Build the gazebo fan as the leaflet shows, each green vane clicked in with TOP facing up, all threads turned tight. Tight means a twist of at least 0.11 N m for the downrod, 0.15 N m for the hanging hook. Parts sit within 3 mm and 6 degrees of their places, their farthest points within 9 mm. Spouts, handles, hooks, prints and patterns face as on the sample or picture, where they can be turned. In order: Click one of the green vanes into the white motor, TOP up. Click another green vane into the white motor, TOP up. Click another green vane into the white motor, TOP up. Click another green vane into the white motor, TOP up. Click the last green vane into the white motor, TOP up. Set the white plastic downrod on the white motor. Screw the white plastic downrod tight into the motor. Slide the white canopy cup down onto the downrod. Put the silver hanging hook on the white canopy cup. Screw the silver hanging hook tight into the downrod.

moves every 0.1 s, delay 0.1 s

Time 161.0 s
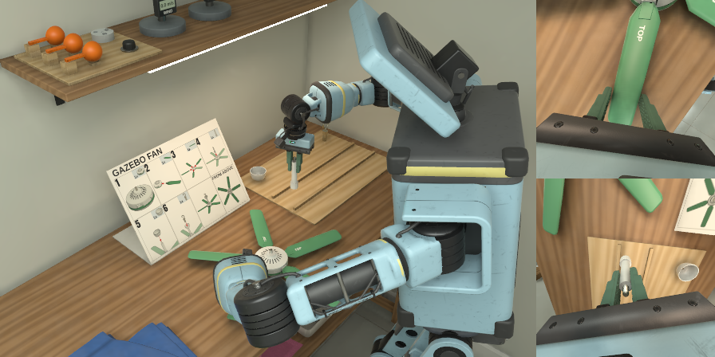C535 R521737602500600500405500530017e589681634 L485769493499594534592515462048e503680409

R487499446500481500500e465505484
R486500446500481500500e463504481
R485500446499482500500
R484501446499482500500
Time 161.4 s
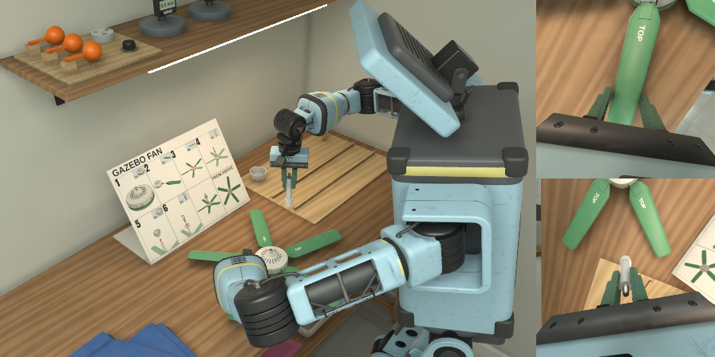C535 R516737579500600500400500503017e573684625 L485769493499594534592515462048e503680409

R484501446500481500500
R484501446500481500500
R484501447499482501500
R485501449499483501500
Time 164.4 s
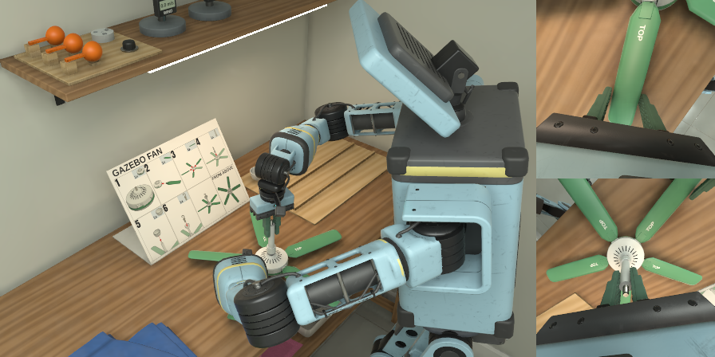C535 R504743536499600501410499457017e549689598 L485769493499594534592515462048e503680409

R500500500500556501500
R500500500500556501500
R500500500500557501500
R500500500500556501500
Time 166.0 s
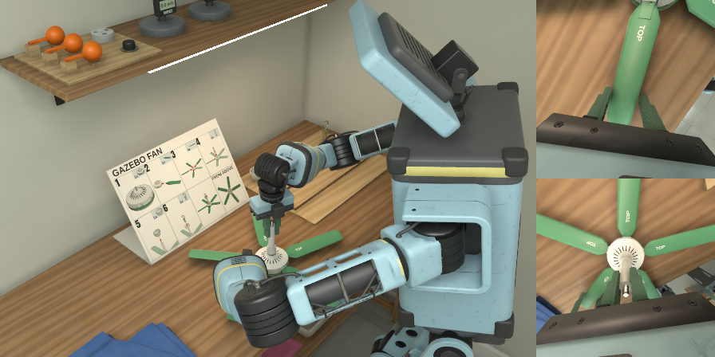C535 R504743536499600501596501526017e557712587 L485769493499594534592515463048e503680409

R500501500500533500500
R500501500500512500500
hold
R500500500500500500500
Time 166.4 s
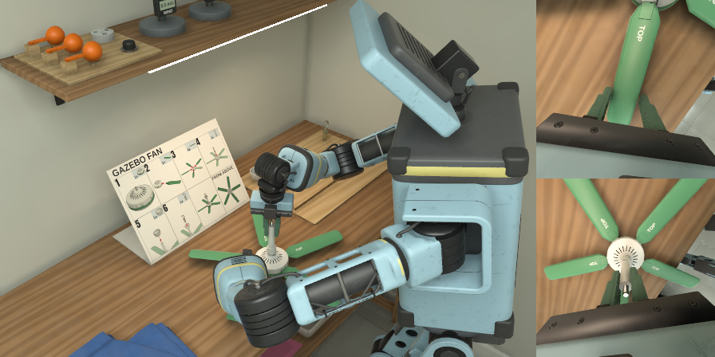C535 R504743536499600501599502486017e558715585 L485769493499594534592515462048e503680409

R500501500500500500510
hold
hold
hold
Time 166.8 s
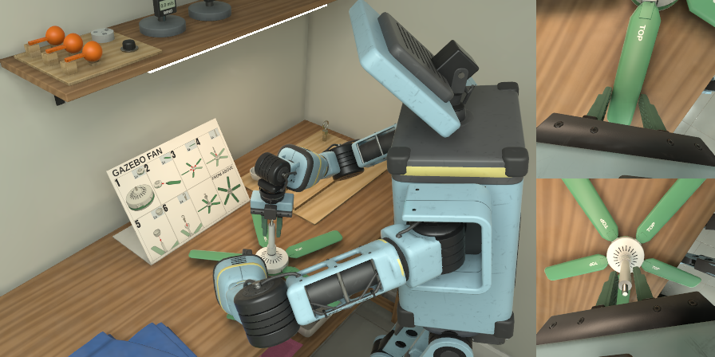C535 R504743536499600501599501486027e558715585 L485769493499594534592515462048e503680409

R500499500500496500500
R499499499500477500500e491479517
R499499500500457500500e483458531
R500500502500447499500e483453530
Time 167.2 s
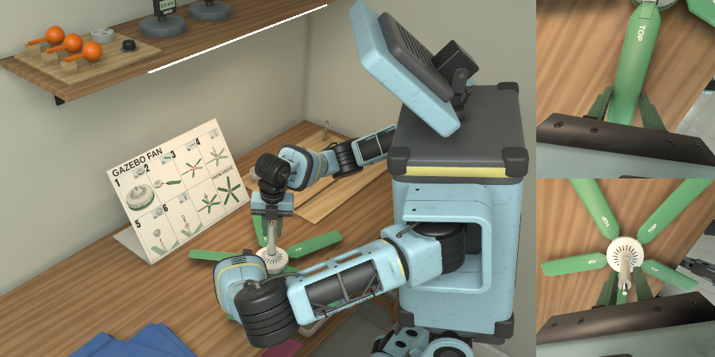C535 R504743535498600501600502509027e554706591 L485769493499594534592515462048e503680409

R501501502500445499500
R500500501500445499500
R500499500500445499500
R500499500500445500500
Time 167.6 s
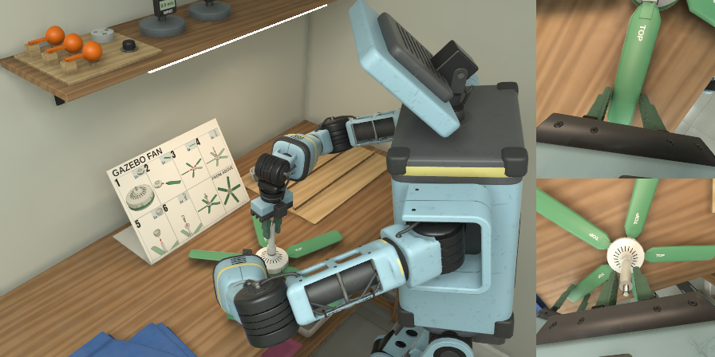C535 R504743536499600501562500578027e551696596 L485769493499594534592515462048e503680409

R500500500500445500500
R500500500500445499500
R499500500500445499500
R500500500500445499500
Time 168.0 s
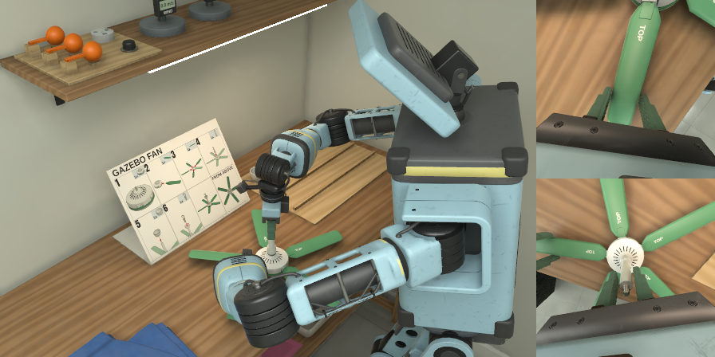C535 R504743536499600501485499599027e550691598 L485769493499594534592515462048e503680409

R500500501500445500500
R500500501500445500500
R500500500500444499500
R500500500500444499500
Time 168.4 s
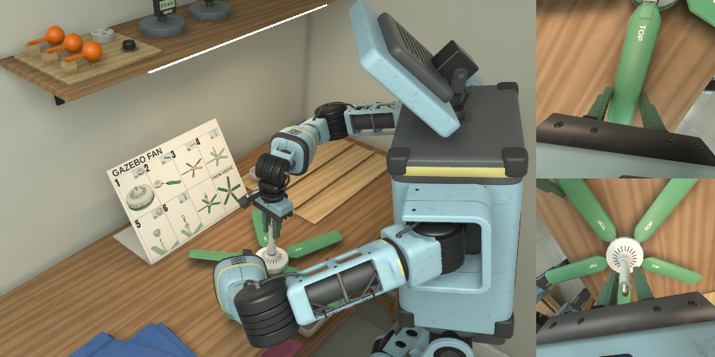C535 R504743536498600501418498557027e549687599 L485769493499594534592515462048e503680409

R500499500500445499500
R500500500500445499500
R500500500500445499500
R500500500500445500500
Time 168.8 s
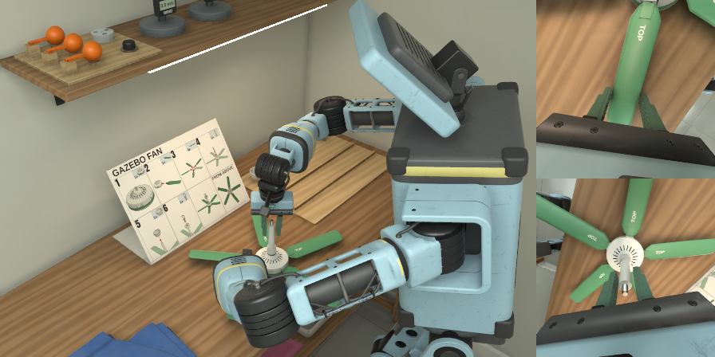C535 R504743536499600501402499478027e548683599 L485769493499594534592515462048e503680409

R500499500500445500500
R500500500500445499500
R500500500500445499500
R500500500500444499500
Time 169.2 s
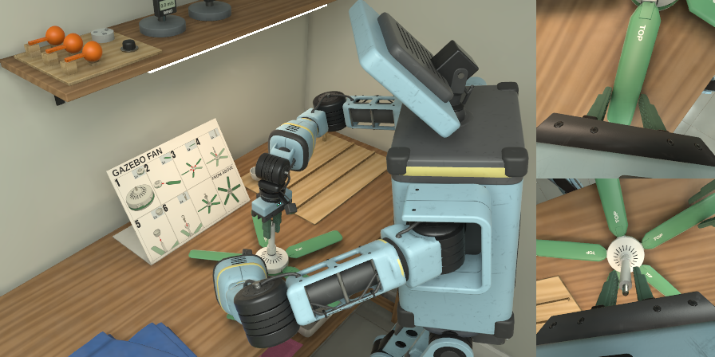C535 R504743536499600501449500414027e547679599 L485769493499594534592515462048e503680409

R500500500500445499500
R499500500500445500500
R499500500500449500500
R500500500500467500500
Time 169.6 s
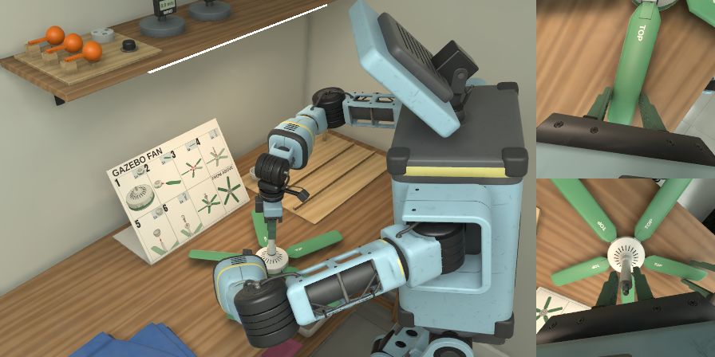C535 R504743536499600500527501404027e546677600 L485769493499594534592515462048e503680409

hold
hold
R500500500500500500473
hold
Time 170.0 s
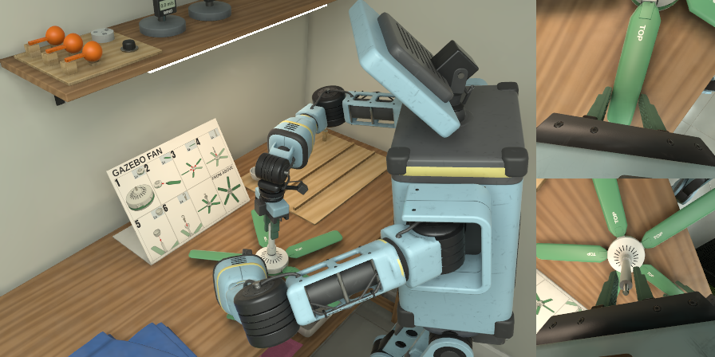C535 R504743536499600500545501411026e546677600 L485769493499594534592515462048e503680409

hold
hold
R500500500501504500500
R500500500501522500500
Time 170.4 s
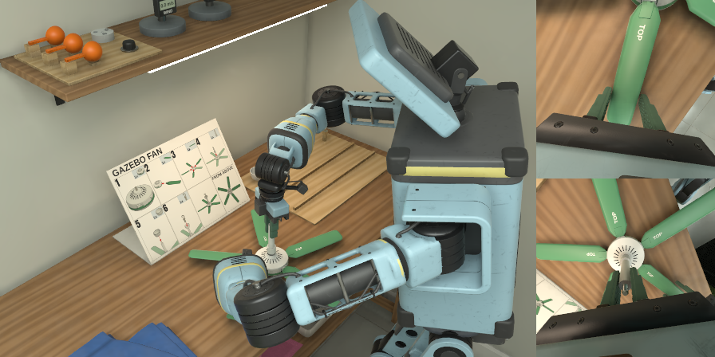C535 R504743536499600500545501411017e546677599 L485769493499594534592515462048e503680409

R500500501500542500500
R500500501500552500500
R501500500500553501500
R500500500500553501500
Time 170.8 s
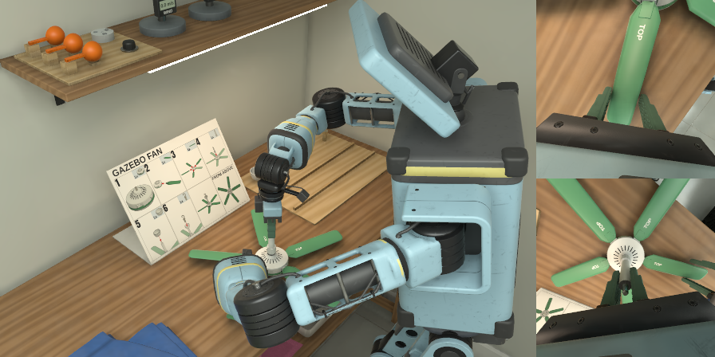C535 R504743536499600500486500401017e547679600 L485769493499594534592515462048e503680409

R500500500500553500500
R500500500500554500500
R500500499500554501500
R500500499500554501500
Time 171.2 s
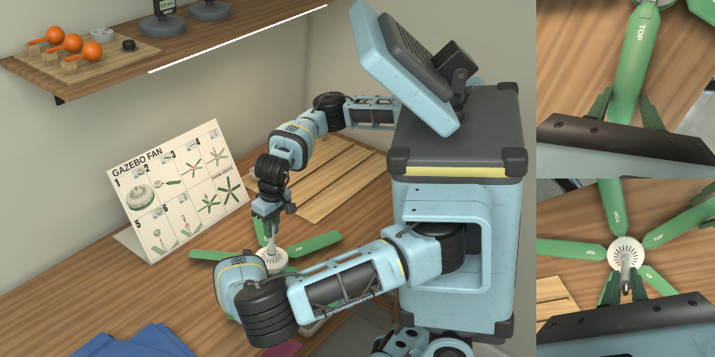C535 R504743536499600501420500440017e547682599 L485769493499594534592515462048e503680409

R500500500500553501500
R500500500500553501500
R500501500500554501500
R500501500500554501500
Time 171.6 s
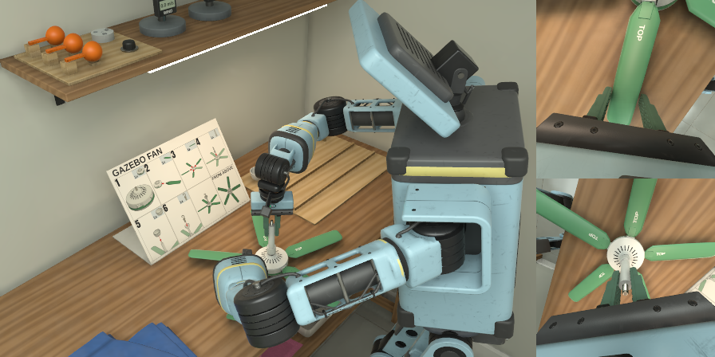C535 R504743536499600501401499515017e548686599 L485769493499594534592515462048e503680409

R500501500500553501500
R500501500500553501500
R500500500500554501500
R500500500500554501500
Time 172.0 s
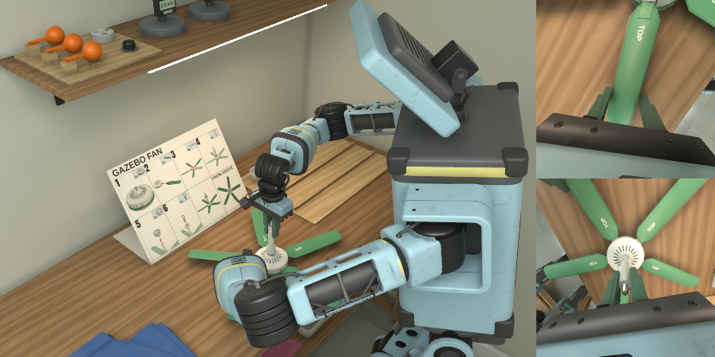C535 R504743536499600500442499581017e550690598 L485769493499594534592515463048e503680409

R499500500500553501500
R500500499500553501500
R500500499501553501500
R500501499500553500500
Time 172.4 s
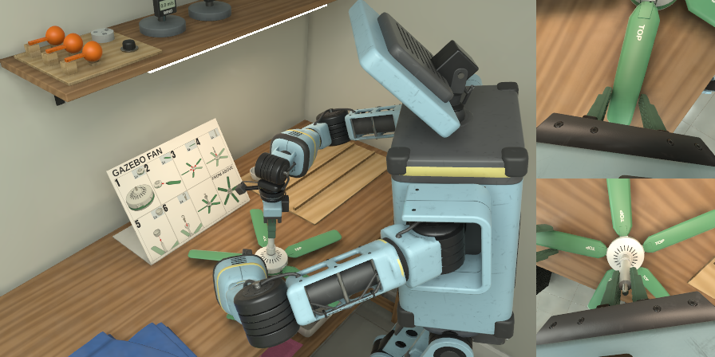C535 R504743536498600500517500599017e551694597 L485769493499594534592515462048e503680409

R500501500500554500500
R500501500500554500500
R500501500500553500500
R501501500500553500500
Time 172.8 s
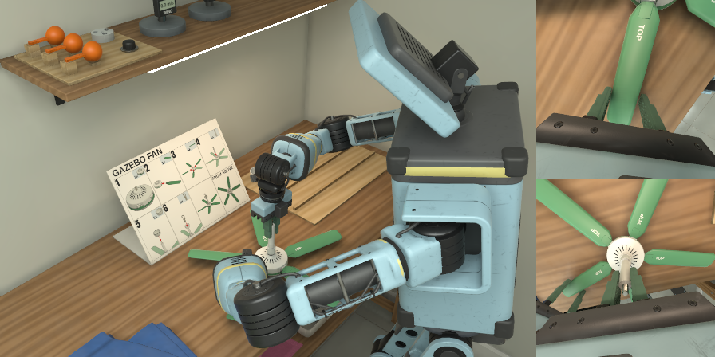C535 R504743536499600500582501557017e552700595 L485769493499594534592515462048e503680409

R501501500500554500500
R501501500500554500500
R500501500500550500500
R500501499500531500500
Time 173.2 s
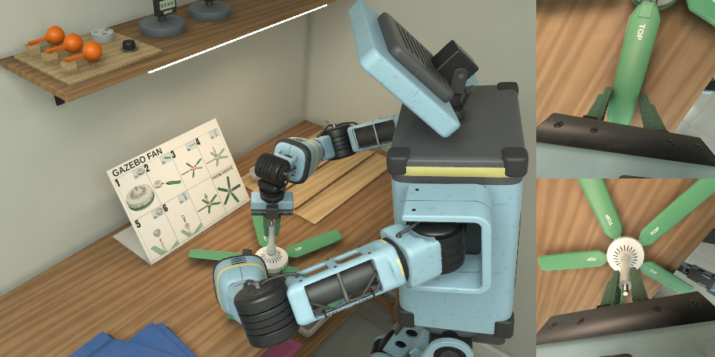C535 R504743536498600500598502482017e554705592 L485769493499594534592515462048e503680409

R500501499500512500500
hold
hold
R500501500500499500510
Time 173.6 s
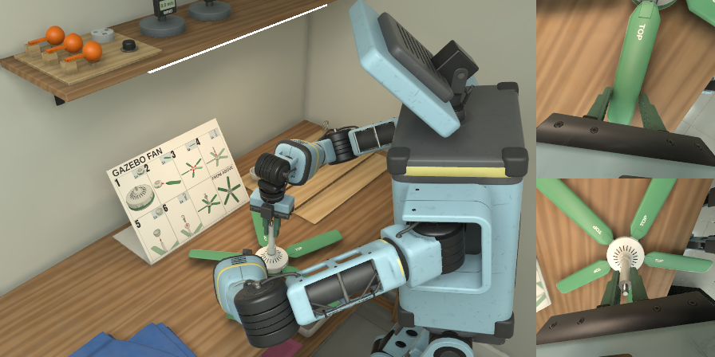C535 R504743536498600500593502463017e555706592 L485769493499594534592515462048e503680409

hold
hold
hold
R500499500500496500500
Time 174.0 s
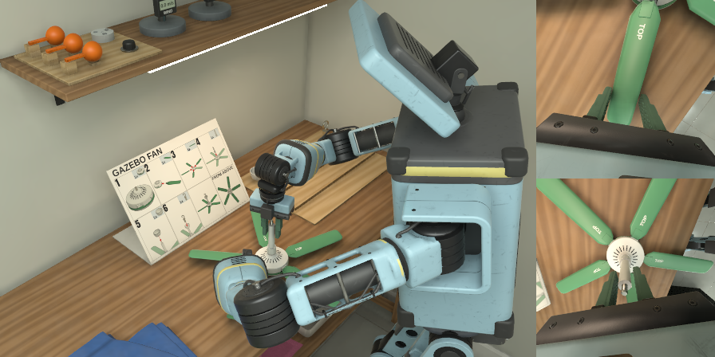C535 R504743536499600500593501464027e555706592 L485769493499594534592515462048e503680409

R500499500500477500500
R500500500500456500500
R500500500501446499500
R500500500501444499500
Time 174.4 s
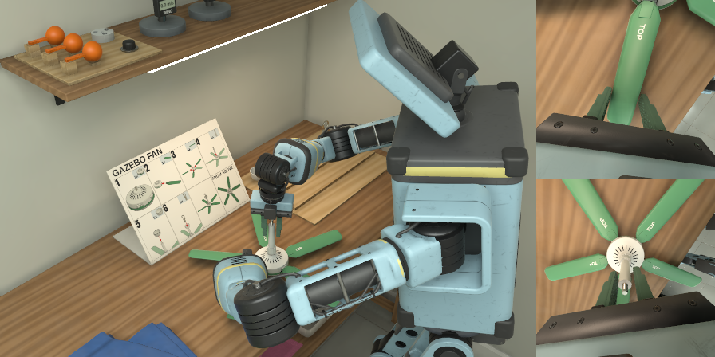C535 R504743536498600501600501507027e553702594 L485769493499594534592515462048e503680409

R500500500500444500500
R500500501499444500500
R500499501500443499500
R500499500500443499500
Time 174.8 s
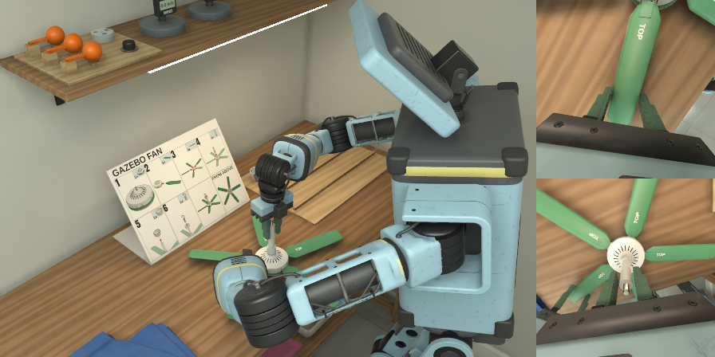C535 R504743536498600500562501578027e551696597 L485769493499594534592515462048e503680409

R500500500500444500500
R500501500500444500500
R500500500500444499500
R500500500500444499500
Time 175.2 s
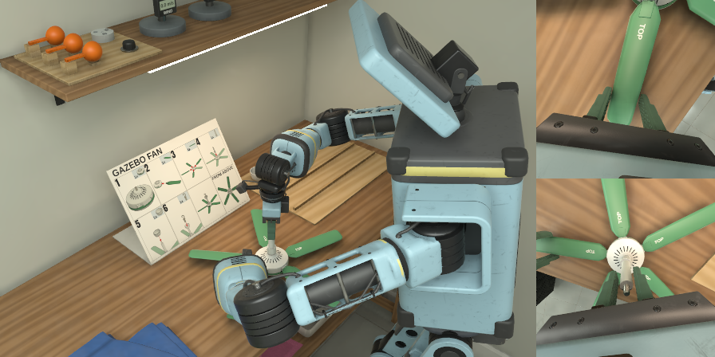C535 R504743536499600501483499599027e550691598 L485769493499594534592515462048e503680409

R499500500500443500500
R500500500500444500500
R500499501500444499500
R500499501500444499500
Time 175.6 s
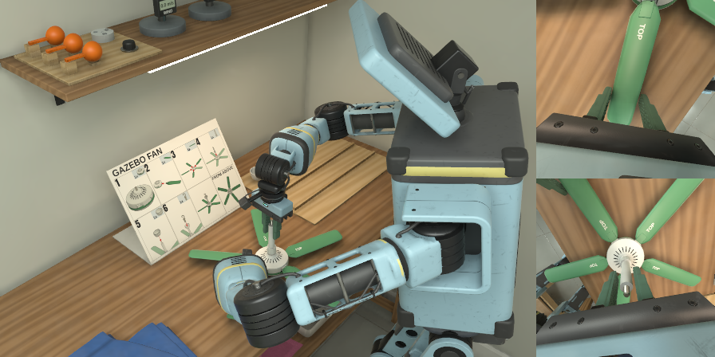C535 R504743536499600501416498554027e549686599 L485769493499594534592515462048e503680409

R500500500500444500500
R500500500500443500500
R500500500500443499500
R500500500500444499500
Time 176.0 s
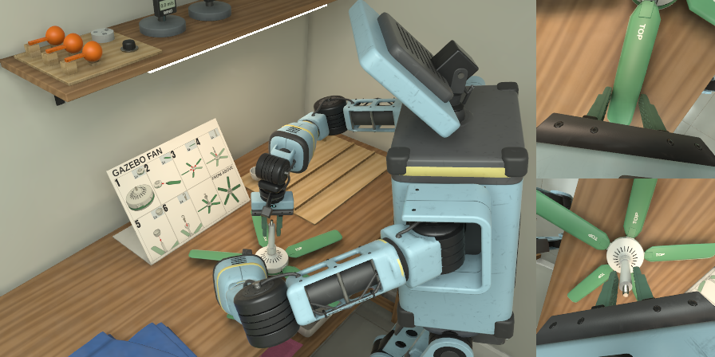C535 R504743536498600501404499473027e548682600 L485769493499594534592515462048e503680409

R500500500500444499500
R500500500500444500500
R499500500500444500500
R500500500501444500500
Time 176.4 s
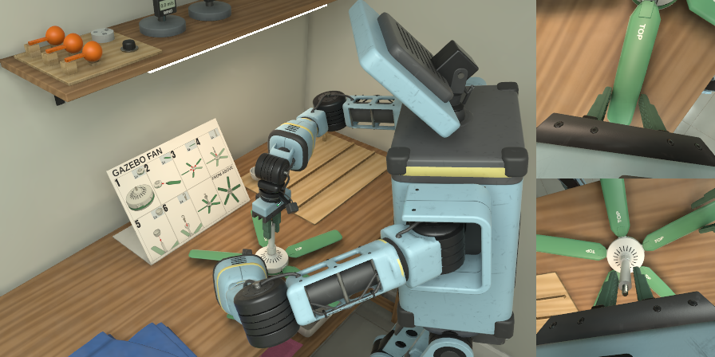C535 R504743536498600500455500411027e547679600 L485769493499594534592515462048e503680409

R500500501501444499500
R500500500500447499500
R500500500500466500500
hold
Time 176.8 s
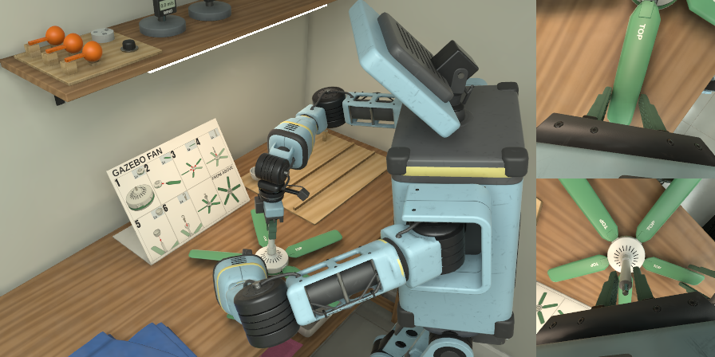C535 R504743536499600500530501405027e546677600 L485769493499594534592515462048e503680409

hold
R500500500500500500473
hold
hold
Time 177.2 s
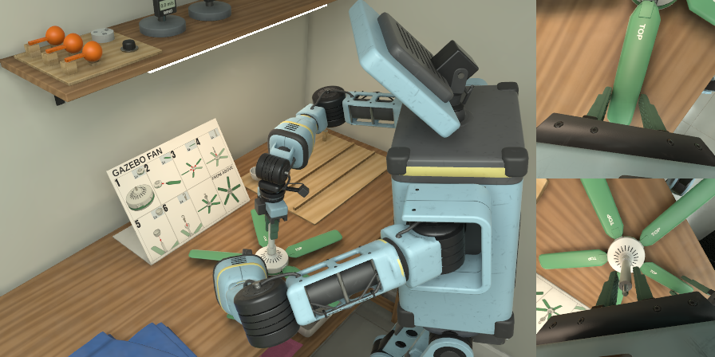C535 R504743536498600501535501406018e546677600 L485769493499594534592515462048e503680409

hold
R500500500500504500500
R500500500500523500500
R500500500500543500500
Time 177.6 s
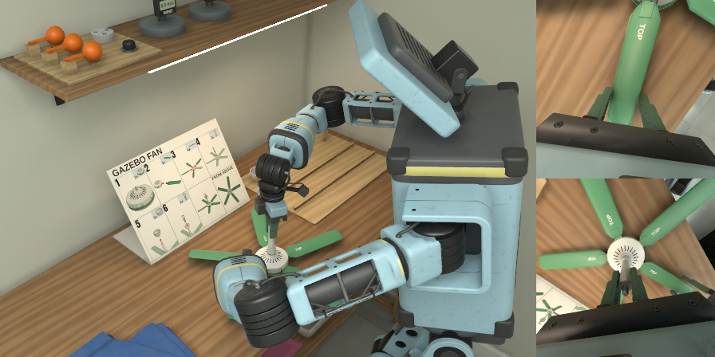C535 R504743536498600500529501404017e547677600 L485769493499594534592515462048e503680409

R500500500500553500500
R500500500500555500500
R500500500500555501500
R500500500500555501500
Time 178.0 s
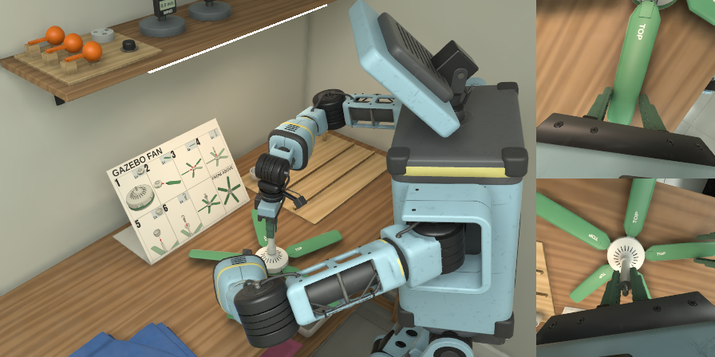C535 R504743536499600501453500411017e547680600 L485769493499594534592515462048e503680409

R500500500500555501500
R499500500500556501500
R499500500500555501500e501504499
R500500500500555501500
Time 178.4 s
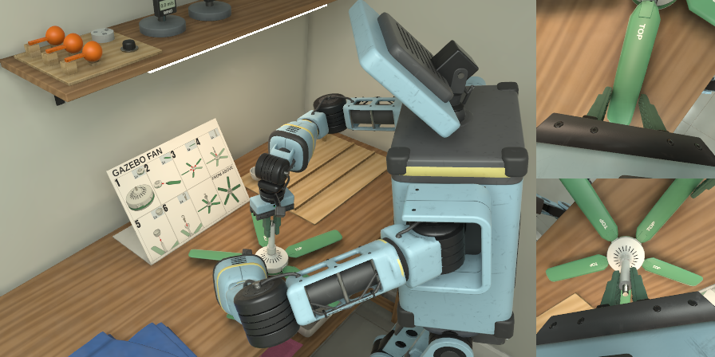C535 R504743536499600501404499474017e548683599 L485769493499594534592515462048e503680409

R500500500500555501500
R500500500500555501500
R500500500500556501500
R500500499500555501500
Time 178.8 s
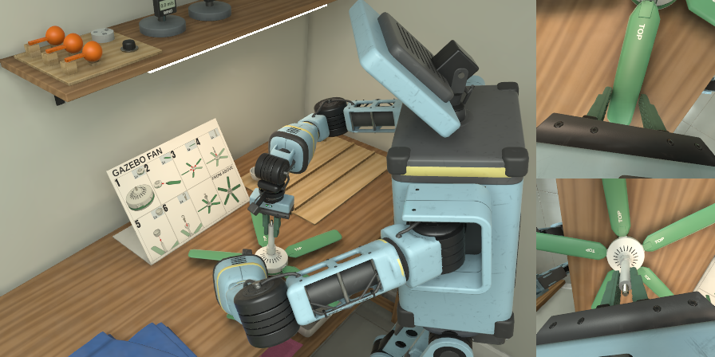C535 R504743536499600500415499552017e549687599 L485769493499594534592515462048e503680409

R500500499500555501500
R500500500500555501500
R500500500500555501500
R500500500500555500500
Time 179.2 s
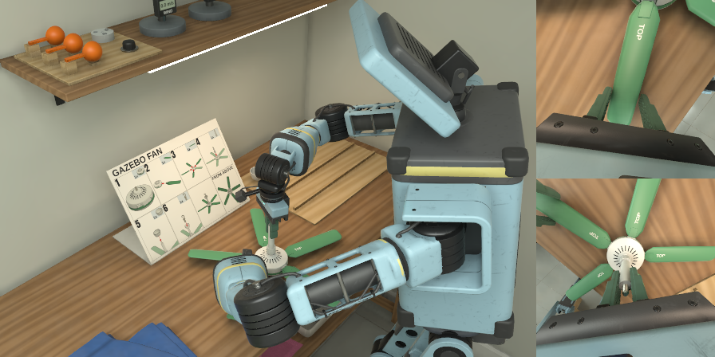C535 R504743536499600500479499598017e550691598 L485769493499594534592515462048e503680409

R500500500500555500500
R500500500500556500500
R501500499500555501500
R501500499500555501500
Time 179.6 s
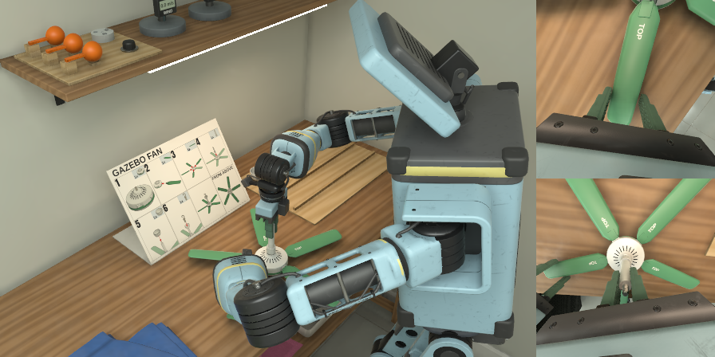C535 R504743536499600500558500582017e552696597 L485769493499594534592515462048e503680409

R500501499500555500500
R500501500500555500500
R500501500500555500500
R500501500500551500500
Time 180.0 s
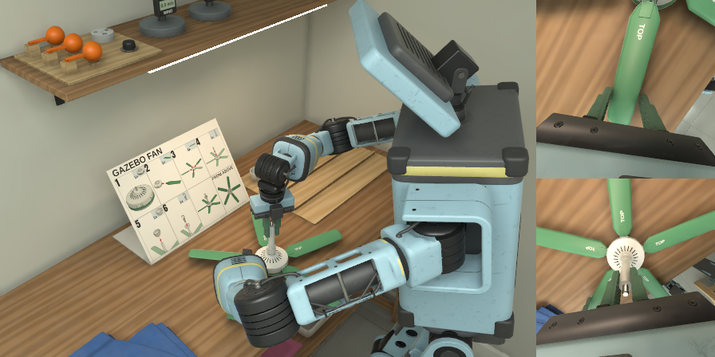C535 R504743536498600501599501514017e553701594 L485769493499594534592515463048e503680409

R500501500500532500500
R501501500500512500500
hold
hold
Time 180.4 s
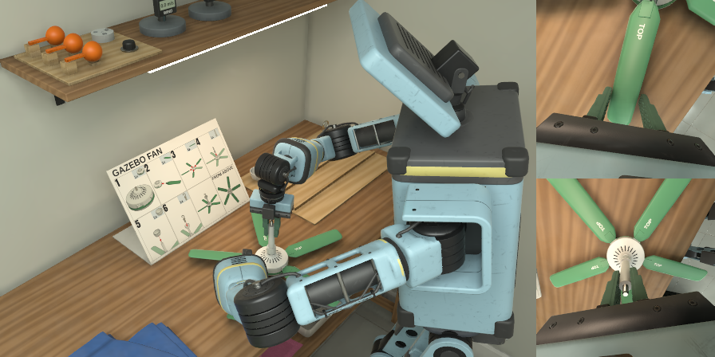C535 R504743536498600501597502475017e554704593 L485769493499594534592515463048e503680409

R500500499500500499510
hold
R500500500
hold
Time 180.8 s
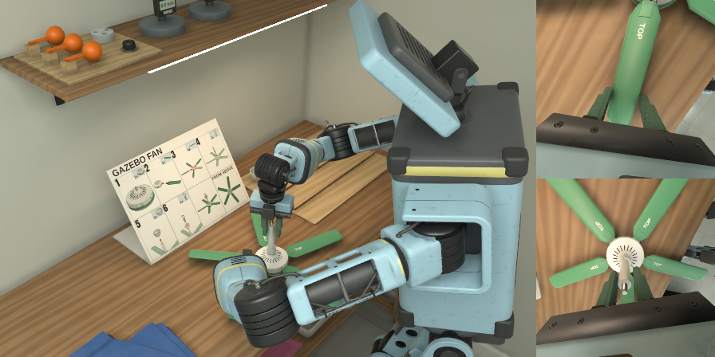C535 R504743536499600500597501475027e554704593 L485769493499594534592514462048e503680409

R500500501500496500500
R500500500500477500500
R500500500500456500500
R500500500500446500500
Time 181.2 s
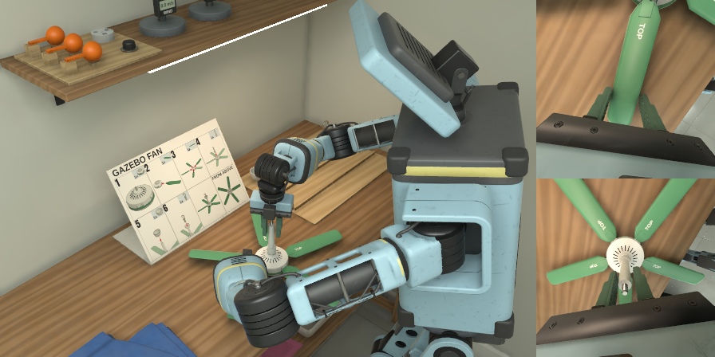C535 R504744536499600501600501498027e553701594 L485769493499594534592515462048e503680409

R500500500500444500500
R500500500500443500500
R500500501500443500500
R500500501500444499500
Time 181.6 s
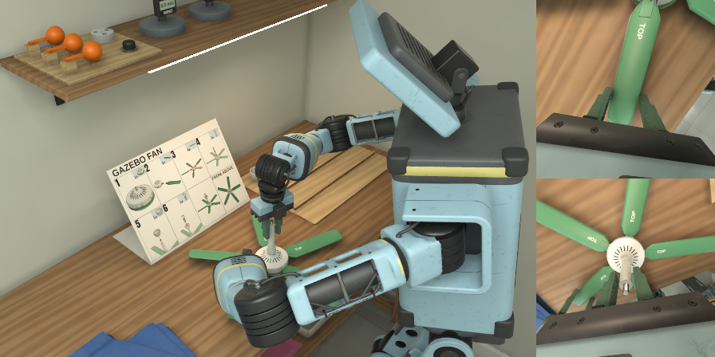C535 R504744536498600501569501573027e551695597 L485769493499594534592515462048e503680409

R499499500500444499500
R499499499500444500500
R500500500500444500500
R500500500500444499500
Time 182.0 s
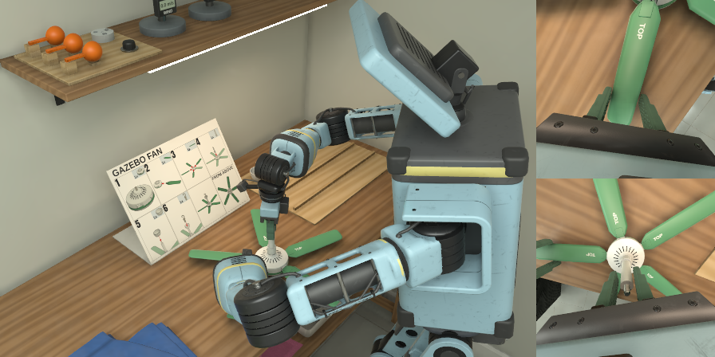C535 R504743536499600501493499600027e550690598 L485769493499594534592515462048e503680409

R500500501500444499500
R500500500500444500500
R500500500500444500500
R500499500500443499500
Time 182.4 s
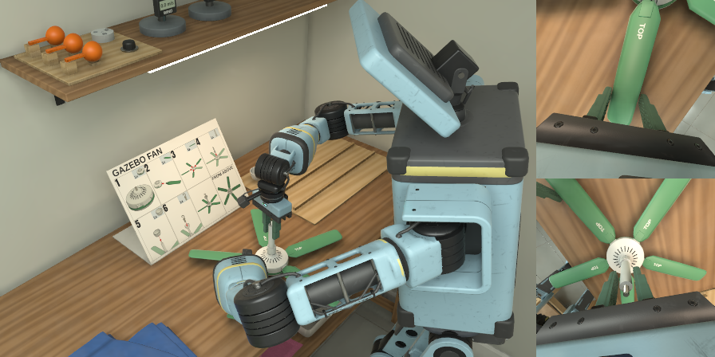C535 R504744536499600501421498562027e549686599 L485769493499594534592515462048e503680409

R500500501500443499500
R500500500500444500500
R500500500500444500500
R499500500500444499500
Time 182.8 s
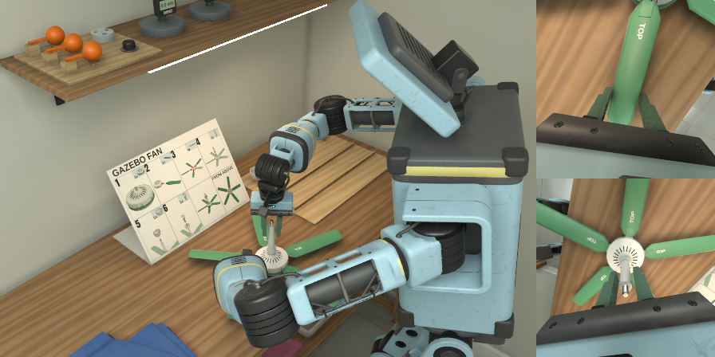C535 R504744536498600501401499483027e548682600 L485769493499594534592515462048e503680409

R499500501500444499500
R500500500500443499500
R500500500500444500500
R500500500500444500500
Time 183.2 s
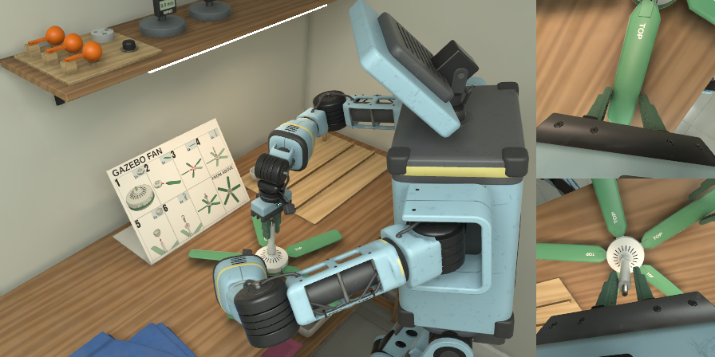C535 R504743536499600500447500415027e547679600 L485769493499594534592515462048e503680409

R501500501501443500500
R500499500501443499500
R500500500500447499500
R500500500500467499500
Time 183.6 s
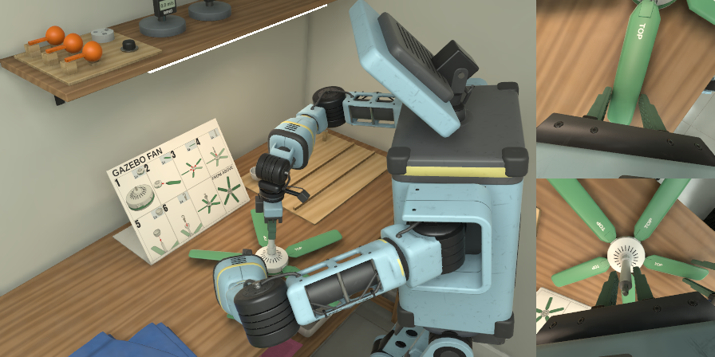C535 R504743536499600501526501404027e546676600 L485769493499594534592515462048e503680409

R500500500500488500500
hold
R500500500500500500473
hold
